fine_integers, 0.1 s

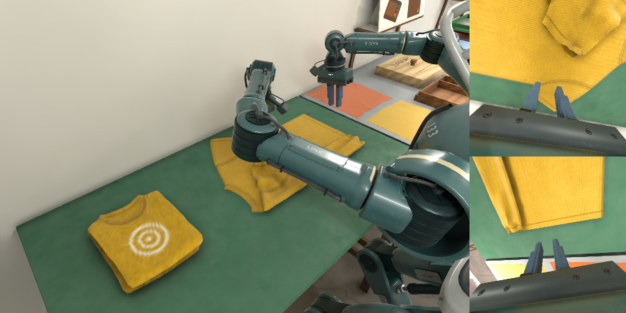R 513 -232 97, -21 -1 -98, 98 0 -21, 20. L 579 102 85, 14 0 -99, 0 100 0, 30. Base. Camera -25 679 638, 61 -50 -62, -65 -76 -1
51281,-23152,9685,-21061,-21162,2341,2006,57924,10184,8495,10,29993,-38,2955,0,0,0

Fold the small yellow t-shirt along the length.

51285,-23089,9749,-21065,-21166,2331,2006,57905,10225,8508,8,29992,-38,2955,874,-1735,0
